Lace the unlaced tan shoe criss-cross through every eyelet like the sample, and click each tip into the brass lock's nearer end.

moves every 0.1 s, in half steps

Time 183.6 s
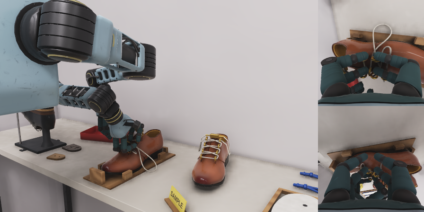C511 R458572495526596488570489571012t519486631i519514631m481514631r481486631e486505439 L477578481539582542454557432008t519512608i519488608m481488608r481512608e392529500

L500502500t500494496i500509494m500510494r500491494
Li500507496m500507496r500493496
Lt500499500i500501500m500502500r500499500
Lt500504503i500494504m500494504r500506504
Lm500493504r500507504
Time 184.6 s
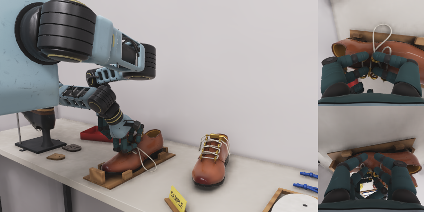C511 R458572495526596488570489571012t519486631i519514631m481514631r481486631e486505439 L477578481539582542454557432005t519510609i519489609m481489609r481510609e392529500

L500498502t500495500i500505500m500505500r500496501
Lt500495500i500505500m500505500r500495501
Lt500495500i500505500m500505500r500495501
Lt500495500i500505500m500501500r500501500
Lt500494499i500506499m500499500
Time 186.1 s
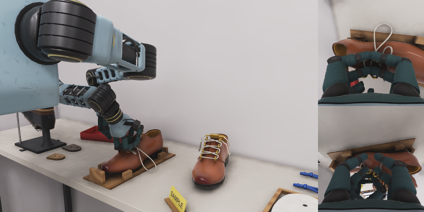C511 R458572495526596489569490571012t519486631i519514631m481514631r481486631e486505439 L477578481539582542454557432000t519504610i519494611m481494610r481505609e393528500

R505472485509488511500 L493486491502500502500i500510492m500509493r500492494
R510464479514484515500 L495482490502498504500t500493495i500511492r500491494
R517464474516482516500 L499478492505496510500i500511491m500510492r500491493
R525470469514482515500 L505476493508496517500t500493494i500512490r500490492
R527478471509486513500 L510472495510494523500t500492494m500511491
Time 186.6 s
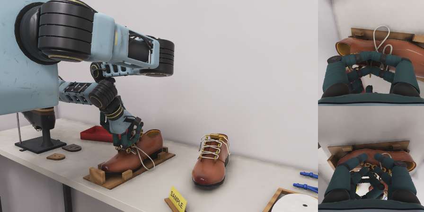C511 R461566491517599500562489578012t519486631i519514631m481514631r481486631e498502433 L477574480533583545452556433000t519504609i519494610m481494610r481505609e395527499

R526484475507490509500 L510472497513494527500i500513490r500489491
R518490482505494506500 L508474497513494525500t500492493i500513489m500512490
L506478497510494519500r500488490
L504484498507496513500
hold
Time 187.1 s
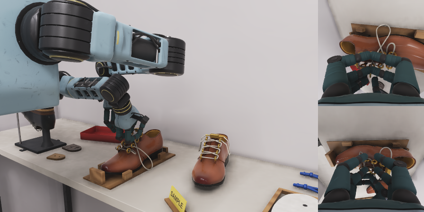C511 R464564488513599503559489580012t519486631i519514631m481514631r481486631e505502428 L478570480520583552446553435000t519504609i519494610m481494610r481505609e404524495

hold
hold
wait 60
R500498496500496502500
R501498494502490504500
R503496490505482508500
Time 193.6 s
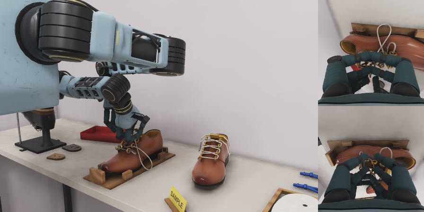C511 R464564488513599504558490581012t519486631i519514631m481514631r481486631e505502427 L478569480519583552446553435000t519504609i519494610m481494610r481505609e405524495

R505494487505478510500
R505494487505478508500
R503496490505482506500
R501496494502488504500
R500498496
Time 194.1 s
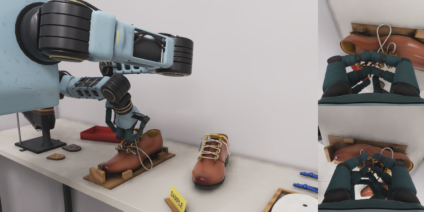C511 R465563486507599508547489587012t519486631i519514631m481514631r481486631e509502423 L478569480519583553446553435000t519504609i519494610m481494610r481505609e405524495

hold
hold
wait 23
Rt500505500i500495500m500495500r500505500
hold
Rt500505500i500495500r500505500
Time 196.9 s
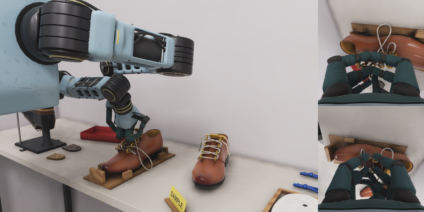C511 R465563486506599508546490588005t519490631i519511631m481511631r481489631e510502423 L478569480519583553446553435000t519504609i519494610m481494610r481505609e405524495

Rt500505500i500495500m500495500r500506500
Rt500505500i500495500m500495500r500506500
Ri500495500m500495500r500503500
Rt500501499i500497498m500496498r500504498
Rt500502498i500496497m500495497r500506496
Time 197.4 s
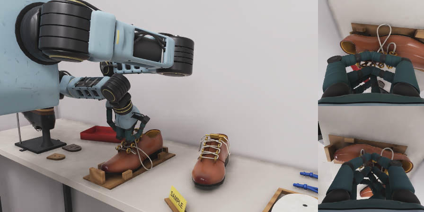C511 R465563486506599508546490588000t519493631i519507631m481508632r481491632e510502423 L478569480519583552446553435000t519504609i519494610m481494610r481505609e405524495

Rr500506497
Rt500502499
Ri500497499m500496498
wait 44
Lt500495495i500510491m500509492r500492492
Lt500503498i500501496m500501496r500500497
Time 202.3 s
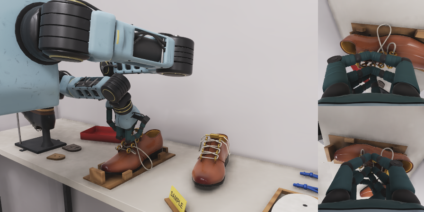C511 R465563486506599508546490588000t519494630i519507630m481508631r481492631e510502423 L478569480519583552446553435000t519504609i519494610m481494609r481505609e405524495

Lt500509499i500494498m500493499r500507499
Lt500509500i500492499m500492500r500509500
Lt500507501m500491501r500509501
Li500496501m500495501r500505501
hold
hold
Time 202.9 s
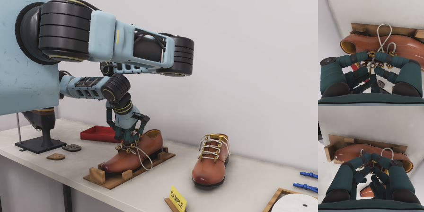C511 R465563486506599508546490588000t519494630i519507630m481509631r481492631e510502423 L478569480519583553446553435011t519514609i519486609m481485609r481514609e405524495

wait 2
R498502500497504492500 L498500498502502502500
R496504502490508485500 L500500498502504504500m500501500
R494506505488512477500 L500502498505506506500
R494508505485514473500 L500502498505506508500
R494508505483514472500 L500502498507506507500
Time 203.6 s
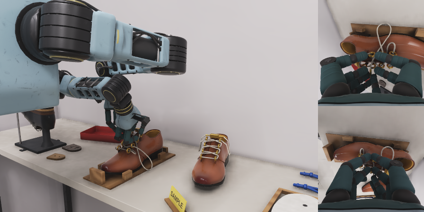C511 R465565486517599502550490586000t519494630i519507630m481509631r481492631e505501428 L478570480518582554443553437011t519514609i519486609m481486609r481514609e406524494

R496508504483514472500 L500502498507506507500
R496504502488510477500 L500500498505504506500
hold
R498500500 L500498498500502502500
hold
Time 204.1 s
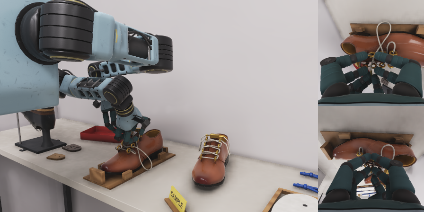C511 R465566487530595493554490583000t519494630i519507630m481509631r481492631e497500434 L479570480516582556439553441011t519514609i519486609m481486609r481514609e407523493

hold
hold
L498502498
hold
L500502500
hold
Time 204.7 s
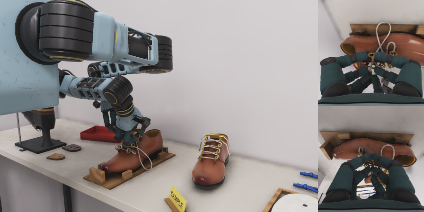C511 R465566487530595493554490583000t519494630i519507630m481509631r481492631e497500434 L479570480516582555439552441011t519514609i519486609m481486609r481514609e407523493

hold
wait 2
Lt500495500i500505500m500505500r500495500
hold
Lt500495500i500505500m500505500r500495500
Lt500495500i500505500m500505500r500495500
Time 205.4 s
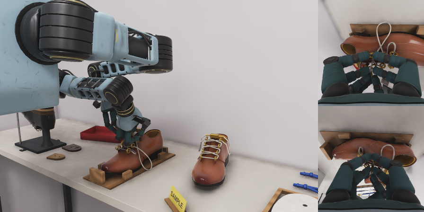C511 R465566487530595493554490583000t519494630i519507630m481509631r481492631e497500434 L479570480516582555439552441003t519510609i519491609m481491609r481510609e407523493

Lt500495500i500505500m500505500r500495500
Lr500495500
Lt500499499i500502499m500502499r500498499
Lt500496497i500507495m500506495r500494495
Lt500493495i500511492m500511492r500490492
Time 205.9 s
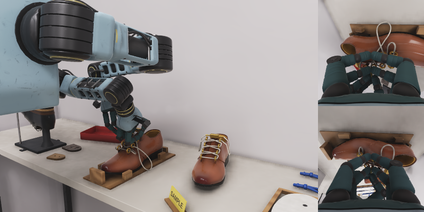C511 R465566487530595493554490583000t519494630i519507630m481509631r481492631e497500434 L479570480516582555439552441000t519506609i519494609m481494609r481507609e407523493

Lt500492494i500512490m500512490r500488490
hold
Lm500511491r500489491
Li500511491
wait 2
Rt500501499i500498499m500496498r500504498
Rt500497500i500501500m500500499r500500499
Rt500494500i500506500m500504500r500496499
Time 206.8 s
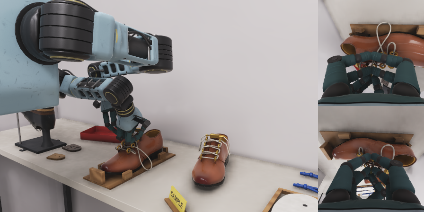C511 R465566487530595493554490583000t519493630i519507630m481509631r481492631e497500434 L479570480516582555439552441000t519505608i519495609m481495609r481506609e407523493

Rt500493501i500507501m500505501r500494500
Rm500505501r500494501
Rm500503500r500496500
R494498501
R487494507500502500500
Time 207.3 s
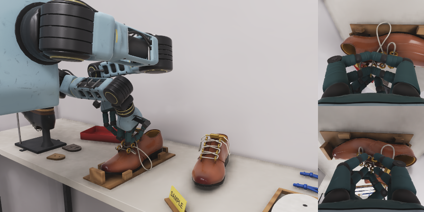C511 R465566487530595493554490583011t519486631i519514631m481514631r481486631e497500434 L479570480516582555439552441000t519505608i519495609m481495609r481506609e407523493

R476502521500512500500
R468516539502528502500
R468530545502534502500 L498500498498502496500
R474540541502532502500 L498500496489506489500
R485536526502522502500 L499502492478512478500
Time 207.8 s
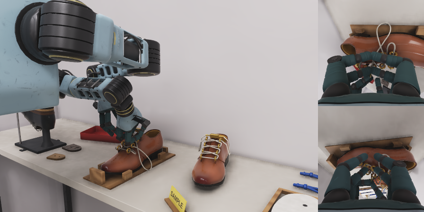C511 R460569494527595488567490574011t519486631i519514631m481514631r481485631e488503439 L479570480519582554439553440000t519505608i519495609m481495609r481506609e406523494

R491524513 L501504490465520467500e428512547
L503504490462524462500e417512551
L501502490464522463500
L501500492473516473500
hold
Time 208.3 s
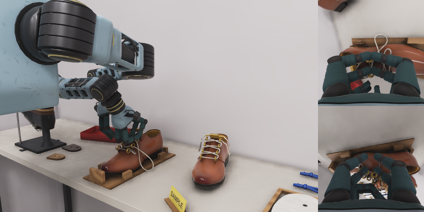C511 R459572496526596487570490570011t519486631i519514631m481514631r481485631e485504440 L480571477543585530443552436000t519505608i519495609m481495609r481506609e393526502

hold
hold
hold
hold
hold
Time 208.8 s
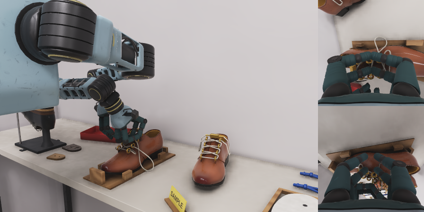C511 R459572496526596488570490570011t519486631i519514631m481514631r481485631e485504440 L480571477546585527443551436000t519505608i519495609m481495609r481506609e390526503

R502500498t500505500i500494500m500496501r500504501 L500500502491498489500
R506504499 L501502506484498480500
R510506501t500505500m500495500r500504500 L499502508484498480500
R512508501t500505500i500494500m500494500r500505500 L495502511
R512508501t500505500m500494500r500506500 L491504511
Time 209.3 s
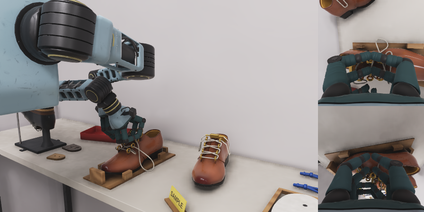C511 R460573496526596487570490570000t519492631i519508631m481510631r481490631e485505440 L480572478553582521449551431000t519505608i519495609m481495609r481506609e385528504

R512508501m500495500 L487506511500504498500
Rt500502499i500497499m500498499r500502499 L485506512500506500500
Rt500505498i500492497m500494497r500506497 L485506512500508500500
L485504512500508500500
Rt500505498m500494498 L485502510500510500500
